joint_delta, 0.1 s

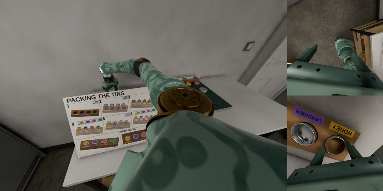R joints 91 59 -103 53 125 -89 -145, 517 -554 71, 1 0 -100, 27 96 0, 67. L joints 163 59 -137 119 158 -109 81, 360 309 329, 0 0 -100, 0 -100 0, 110. Torso joints 367. Base. Head -70 39. Camera 85 -80 535, 27 -73 -63, -94 -34 0

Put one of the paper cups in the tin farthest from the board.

R509515498522498494520500 B500500500 E501500
